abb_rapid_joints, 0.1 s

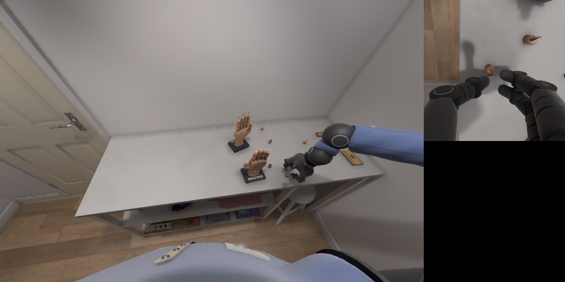R joints 87 74 -109 133 -69 -32 129, 546 -427 910, 29 -8 -96, 93 28 25, 16, tips 0 -20 177, 15 18 178, -15 18 178. Torso joints 792. Base. Camera 133 -6 1606, 67 3 -74, 4 -100 -1
MoveAbsJ [87.3,73.9,-109.1,133.4,-68.7,-31.9,129.5], vmax, fine, tool0;
g_MoveTo 15.5;
Set_thumb [0.0,-20.0,176.5];
Set_index [15.2,18.1,178.1];
Set_middle [-15.2,17.9,177.9];
Set_torso [792.4];
Set_base [0.0,0.0,0.0];

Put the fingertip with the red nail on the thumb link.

MoveAbsJ [89.4,72.8,-107.7,131.4,-72.7,-23.1,128.3], vmax, fine, tool0;
g_MoveTo 22.1;
Set_thumb [0.0,-22.6,176.5];
Set_index [15.2,21.2,178.2];
Set_middle [-15.2,21.2,177.9];
